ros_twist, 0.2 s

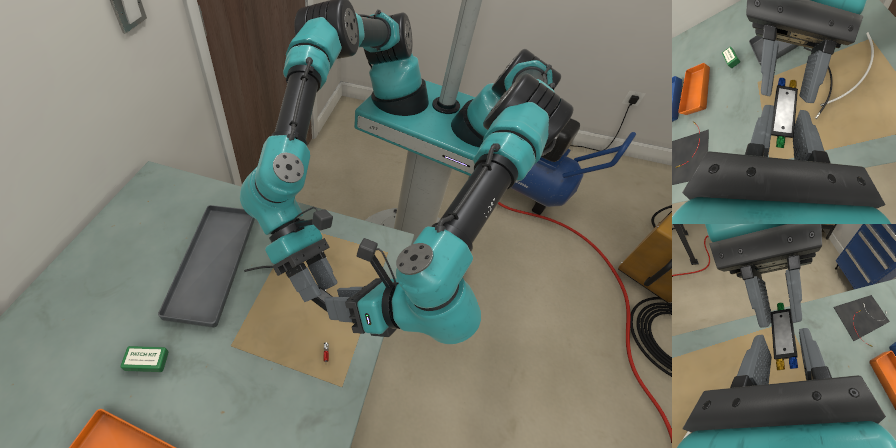R 836 104 147, 32 79 -51, 90 -9 43, 38. L 842 153 146, 17 -82 -54, -90 9 -42, 27. Camera 1128 330 773, -53 -34 -78, -55 83 0

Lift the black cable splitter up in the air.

right_twist: {linear: {x: 0.000, y: 0.000, z: 0.000}, angular: {x: 0.00, y: 0.00, z: 0.00}}
right_gripper: {position: 0.047}
left_twist: {linear: {x: 0.000, y: 0.000, z: 0.000}, angular: {x: 0.00, y: 0.00, z: 0.00}}
left_gripper: {position: 0.000}
